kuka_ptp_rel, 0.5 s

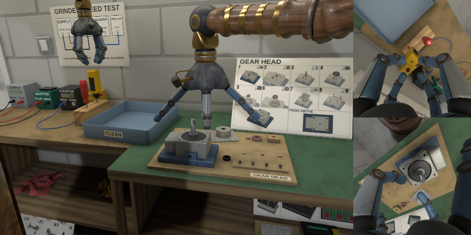R joints 48 53 -104 111 49 -91 46, 551 -108 985, 3 0 -100, 93 36 3, 48, tips 0 -34 168, 145 0 159, 0 33 168, -145 0 159. L joints 55 76 -88 70 76 -86 24, 775 513 1131, 0 0 -100, -99 -16 0, 52, tips 0 36 179, 36 0 179, 0 -35 178, -35 0 179. Torso joints 582. Base. Camera -123 -333 1251, 85 41 -33, 42 -91 -4

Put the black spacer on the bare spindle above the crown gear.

R: PTP_REL {A1 6.28, A2 -3.82, A3 0.10, A4 -2.00, A5 -5.71, A6 0.90, A7 12.21}
R: GRIP(60.5)
R: SET_thumb({thumb_x 0.0, thumb_y -2.4, thumb_z 1.9})
L: GRIP(52.1)
